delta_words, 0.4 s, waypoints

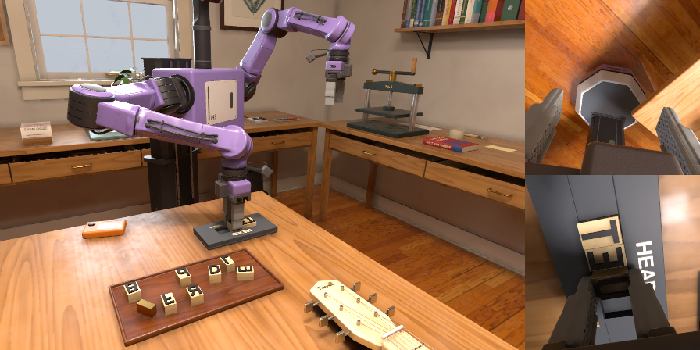R -68 404 837, -2 100 3, 51 4 -86, 33. L 238 123 1167, 0 100 0, -45 0 -89, 94. Base. Camera 444, 1 31 95, 100 -2 0

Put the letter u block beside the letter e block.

R right 4 down 6 away 2 tipnear 1 tipright 1 close 33 L right 1 down 1 near 1 tipaway 0 B500500500
